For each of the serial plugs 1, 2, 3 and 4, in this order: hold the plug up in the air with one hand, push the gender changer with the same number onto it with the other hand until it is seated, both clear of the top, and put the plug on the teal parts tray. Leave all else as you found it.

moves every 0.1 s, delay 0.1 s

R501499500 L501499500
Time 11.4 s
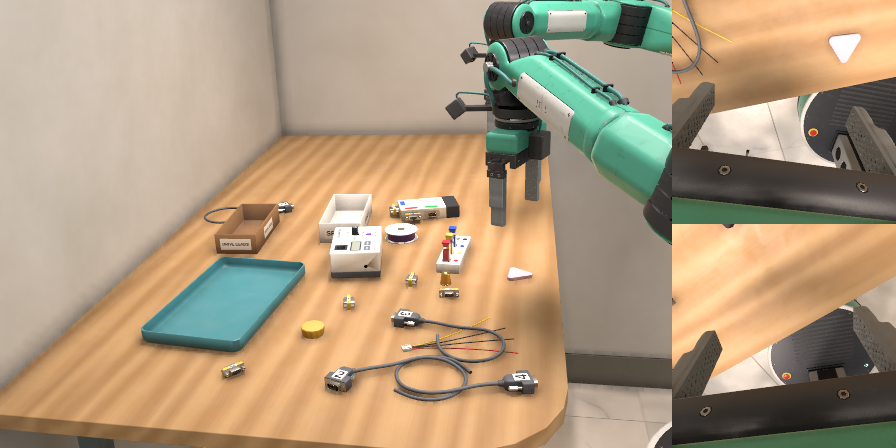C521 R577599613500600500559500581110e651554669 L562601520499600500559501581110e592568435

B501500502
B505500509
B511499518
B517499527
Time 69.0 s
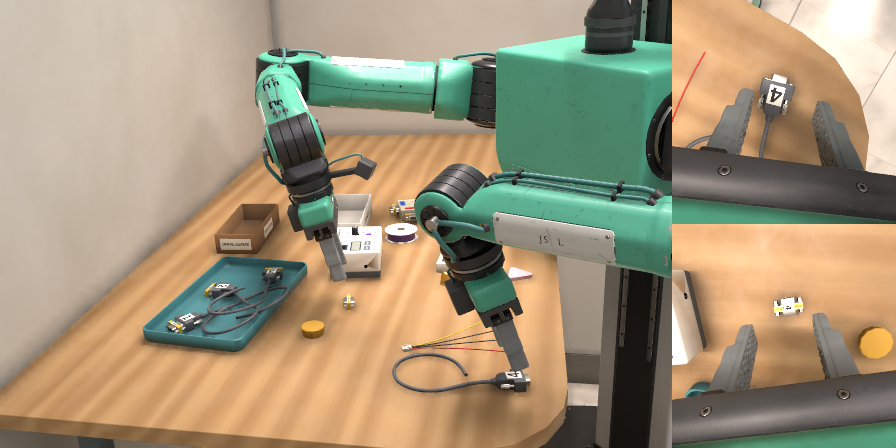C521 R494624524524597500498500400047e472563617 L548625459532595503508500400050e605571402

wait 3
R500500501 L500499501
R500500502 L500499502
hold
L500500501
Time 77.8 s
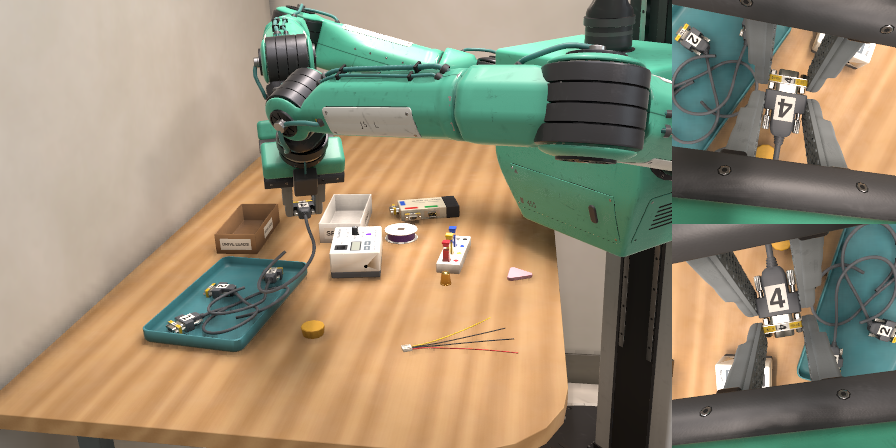C521 R481596526503597474401500489030e479545633 L484595522493584554599501512032e561543434

R501499500500500500500
hold
hold
hold
R501499500500500500500
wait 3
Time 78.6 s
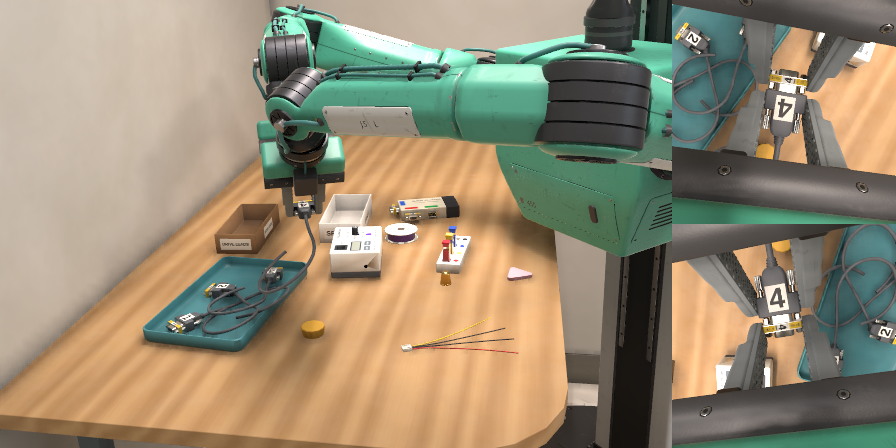C521 R481596525503596474401500489030e479545633 L484595521493584554599500512032e561543434

hold
R501499500500500500514
hold
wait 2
R501498505501500501506 L500499497
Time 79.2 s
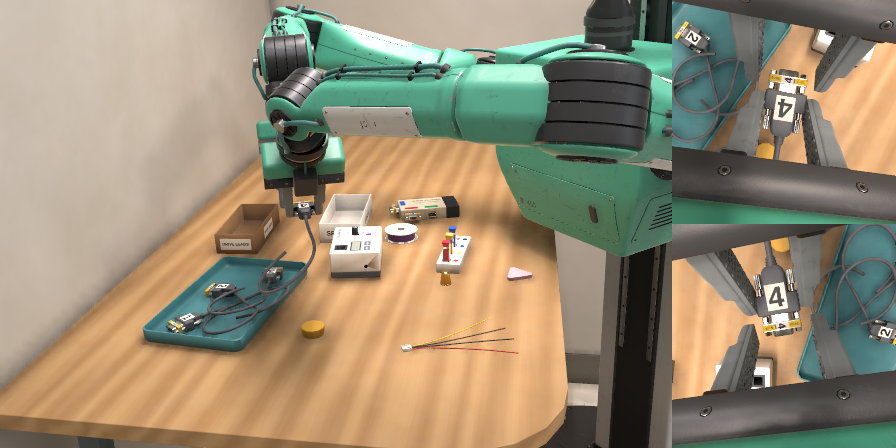C521 R481596525504596474401501489044e479545633 L484595521493584554599500512032e561543434

R500496514 L497500489500498500500
R500495527500501501500 L489502494500496500500
R501495542500502500500 L475504514500492500500e482503519
R503499553500504500500 L464506535500490500500e471500536
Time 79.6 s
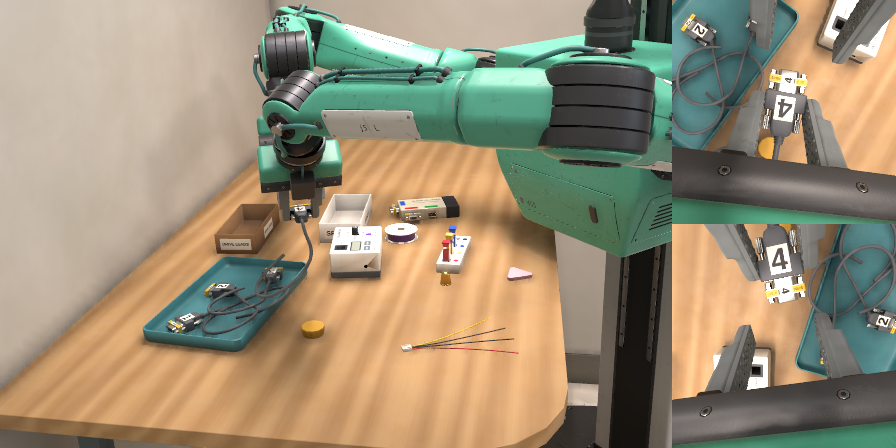C521 R480595531502597474401500489050e480546638 L482596518492584554599500515032e561544434

R507504557500505500500 L461506545500489501500e468499544
R512510555500506500500 L462505547500489501500e469501547
R516514552501508500500 L463504545500489501500e471503549
R517516551501508500500 L463509544500489501500e472508551
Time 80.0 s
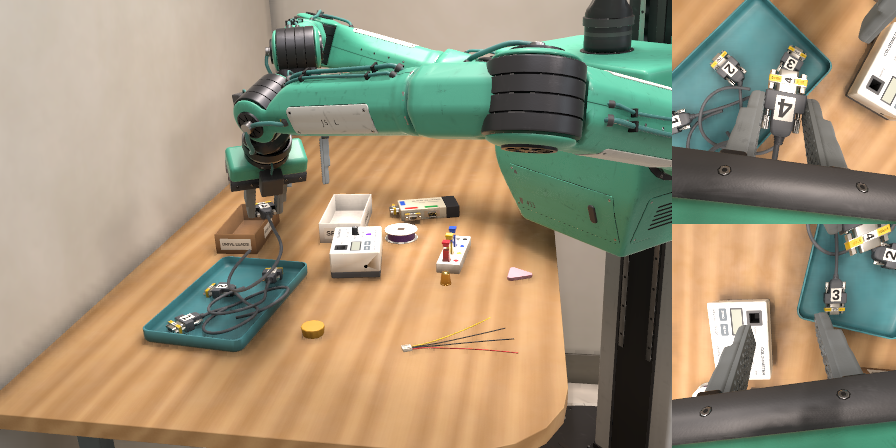C521 R482597554501596474400499496050e489552660 L466598535485584552596500529032e549543450

R516516548501508500500 L465518542500490501500e475514550
R514513541500507500500 L472529535501492501500e479520542
R510510529500505500500 L482540523501494501500e484526528
R507505516 L491543511e489526516
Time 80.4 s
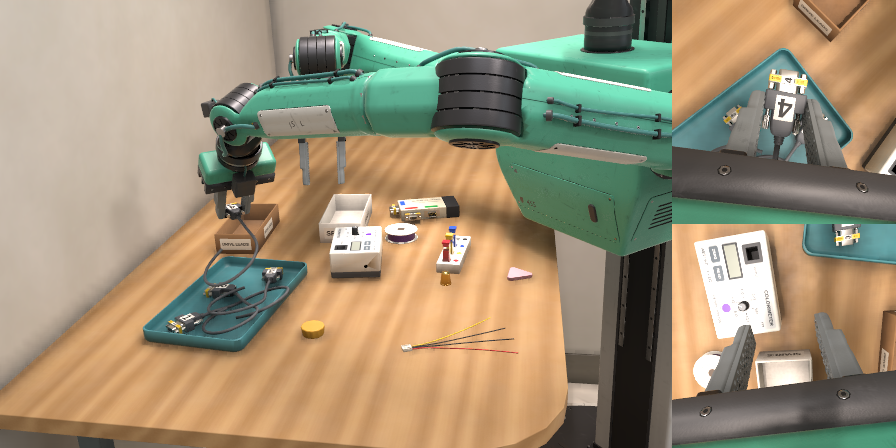C521 R488604574497596474400499507050e502561679 L451606552478584550591499541032e539548470

R504501506501501499500 L497534503500499501500
R502500501 L500521500
hold
L502501500
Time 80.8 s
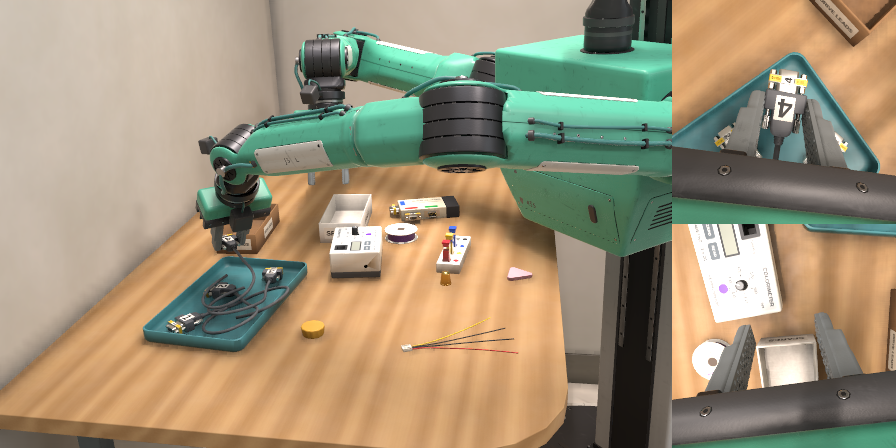C521 R490605578497597474400500510050e505564683 L448620555476584549590500544032e536556473

hold
hold
hold
L505506499
L509515499
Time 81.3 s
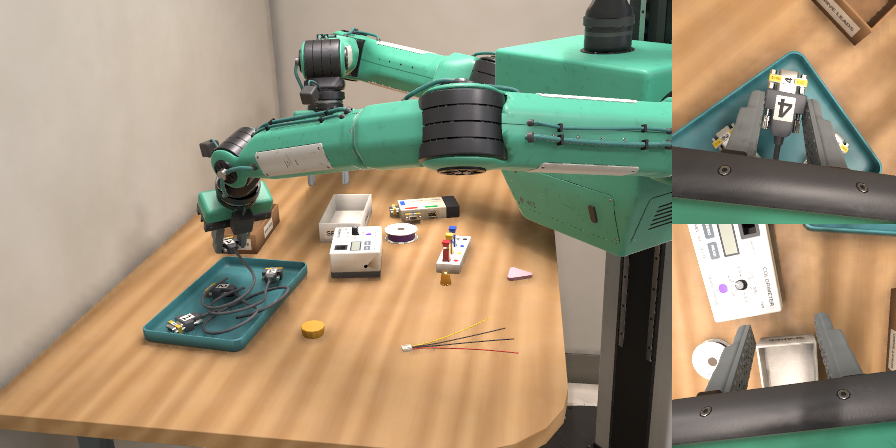C521 R490605578498597474400500510050e505564683 L449621555476584549590500544032e536556473

L511523500
L508526500
L505523500499500500500e498510503
L503515499
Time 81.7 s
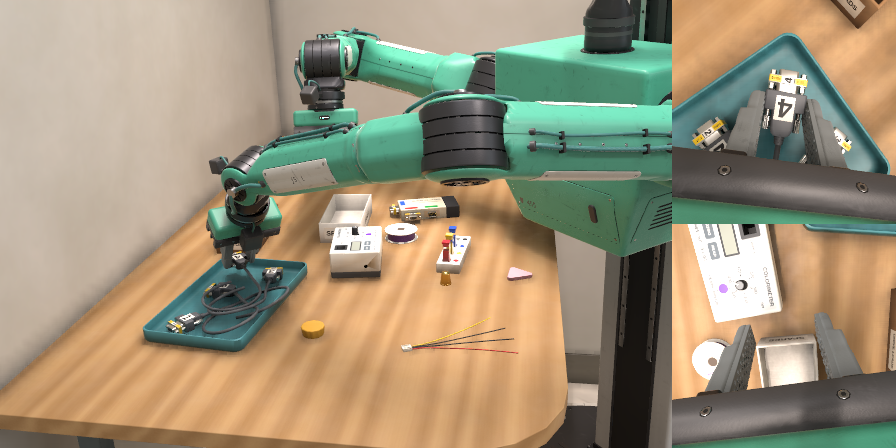C521 R490605578498597474400500510050e505564683 L452630555476584549590500544032e536560471

L502506500
L502501499500500500511
L501499499
hold
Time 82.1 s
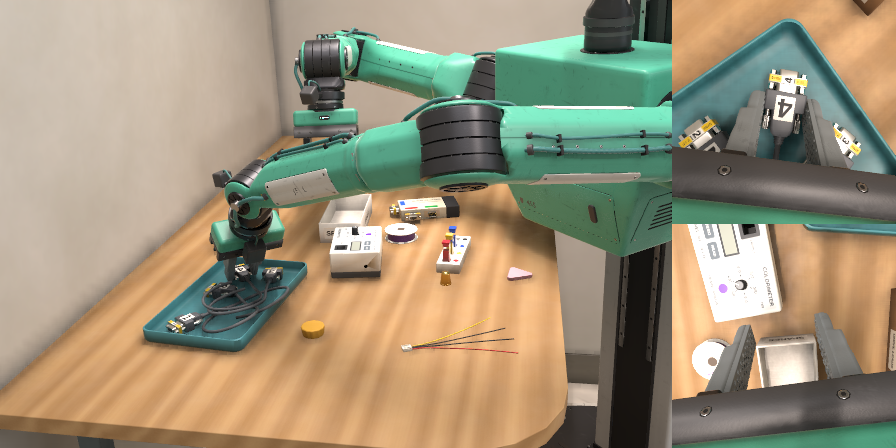C521 R490605578498597474400500510050e505564683 L452634555476584548590500544040e535561472

hold
hold
hold
L501487500
L502472499
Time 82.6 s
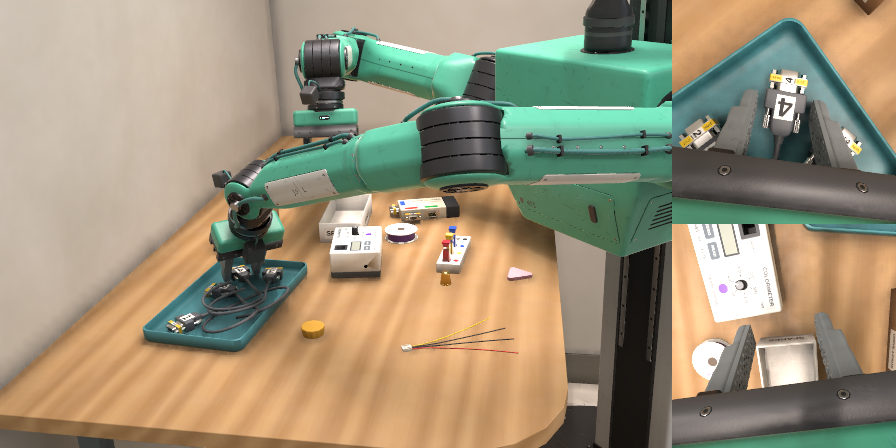C521 R490605578498597474400500510050e505564683 L452634555476584549590500544043e535561472

L504454498501499500500e505476496
L507442495e509468493
L515439489e514463486
L523445483e518466478
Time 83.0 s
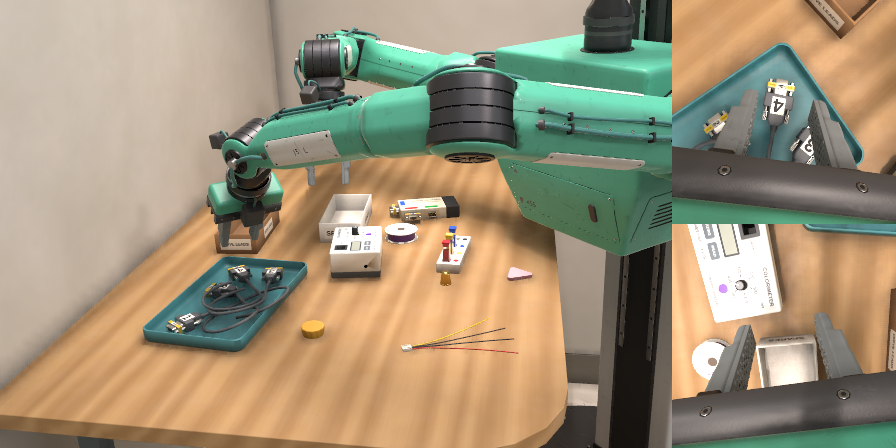C521 R490605578498597474400500510050e505564683 L454614554476584549589500545043e538551470

L523460483e516475479
L518477487
L510490493
hold
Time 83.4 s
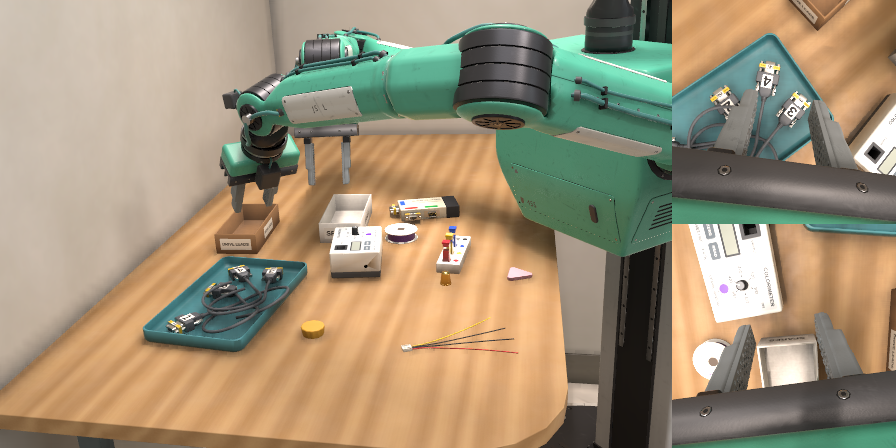C521 R490605578497597474400500510050e505564683 L462600547476584549589500545043e545539461

L502499500
hold
hold
hold
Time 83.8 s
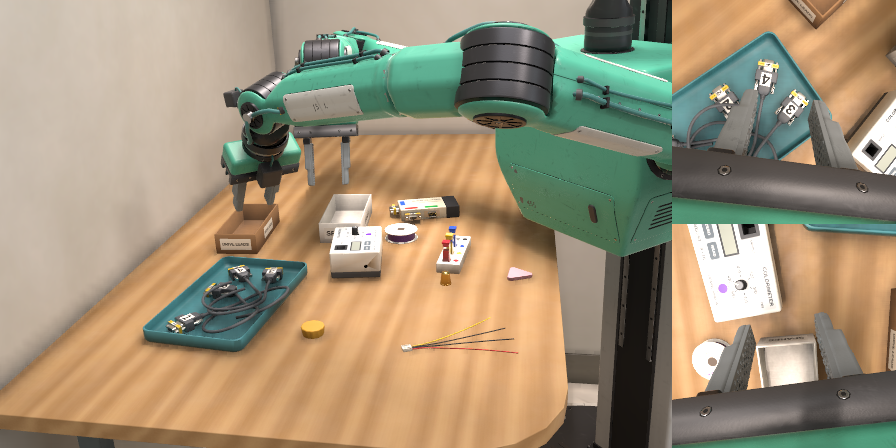C521 R490605578498597474400500510050e505564683 L462600547476584549590500545043e546539460

hold
hold
hold
hold
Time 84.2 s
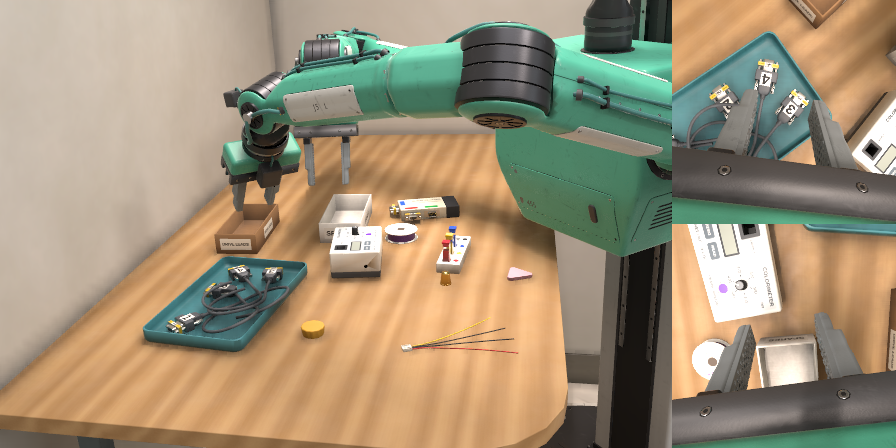C521 R490605578498597474400500510050e505564683 L462600547476584549590500545043e546539460

done
